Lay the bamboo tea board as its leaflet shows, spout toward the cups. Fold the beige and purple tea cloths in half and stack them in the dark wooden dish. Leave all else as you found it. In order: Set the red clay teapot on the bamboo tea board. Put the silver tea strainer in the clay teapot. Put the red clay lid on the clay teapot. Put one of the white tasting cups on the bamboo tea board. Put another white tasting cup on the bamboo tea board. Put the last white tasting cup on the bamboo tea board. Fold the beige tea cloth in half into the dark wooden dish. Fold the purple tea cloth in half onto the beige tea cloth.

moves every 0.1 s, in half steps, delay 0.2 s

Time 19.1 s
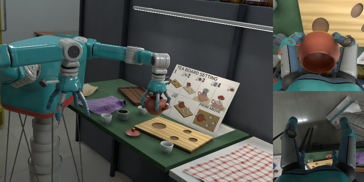C518 R448611511499600500523500597126t500427623i572500623m500572623r428500623e386565475 L533631596501600500600499506093t500554624i552500623m500448623r447500623e504587662

Li487502500m499512500r513502500
L498496500i487502500m499512500r513502500
L502502502i487502500m499512500r513502500
L507510507i487502500m499512500r513502500
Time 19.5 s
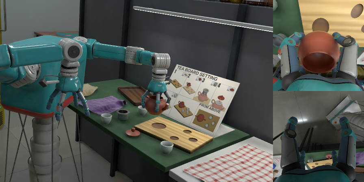C518 R448611511499600500523500597126t500427623i572500623m500572623r428500623e386565475 L533631597500600500600500506093t500554624i552500623m500448623r447500623e504587662

L517524514i487502500m499512500r513502500
L526536521i487502500m499512500r513502500
L530546523i487502500m499512500r513502500
L526550521498502500500i487502500m499512500r513502500
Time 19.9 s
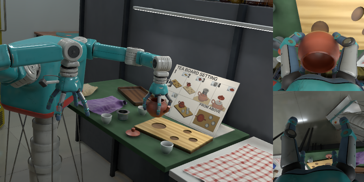C518 R448611511499600500523500597126t500427623i572500623m500572623r428500623e386565475 L536635598500600500600500506093t500554624i552500623m500448623r447500623e504588663

L517546514i487502500m499512500r513502500
L507536507500500498500i487502500m499512500r513502500
L502526500i487502500m499512500r513502500
L498518500i487502500m499512500r513502500
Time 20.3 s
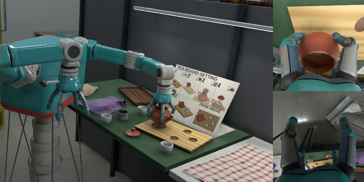C518 R448611511499600500523500597126t500427623i572500623m500572623r428500623e386565475 L541646602500600499600500505093t500554624i552500623m500448623r447500623e504594665

L498510500i487502500m499512500r513502500
L498502500i487502500m499512500r513502500
Li487502500m499512500r513502500
Li487502500m499512500r513502500
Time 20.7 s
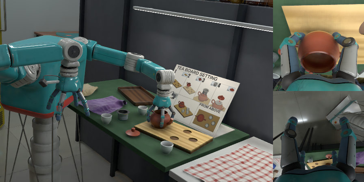C518 R448611511499600500523500597126t500427623i572500623m500572623r428500623e386565475 L541650602501600500600499506093t500554624i552500623m500448623r447500623e504596664

Li487503500m499512500r513502500
Lt500496500i494501500m500506500r507501500
Lt500499500i500500501m500500501r500500501
Lt500501500i501500500m500498500r498500500
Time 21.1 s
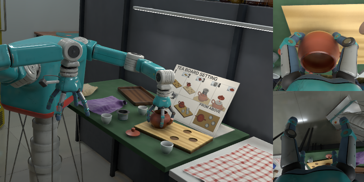C518 R448611511499600500523500597126t500427623i572500623m500572623r428500623e386565475 L541650602501600500600499505093t500554624i553500623m500448623r447500623e504596664

Lt500503500i502500500m500497500r497500500
Lt500504500i503500500m500497500r497500500
Lt500508500i508500500m500492500r493500500
Lt500514500i516500500m500485500r485500500
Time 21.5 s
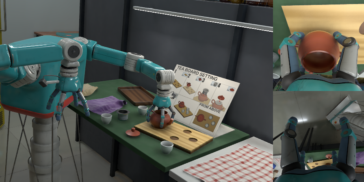C518 R448611511499600500523500597126t500427623i572500623m500572623r428500623e386565475 L541650602501600500600499505098t500557624i555500624m500445624r444500623e504596664

Lt500513499i515500499m500485499r485500499
Lt500508499m500490499
hold
Lt500501500r499500500
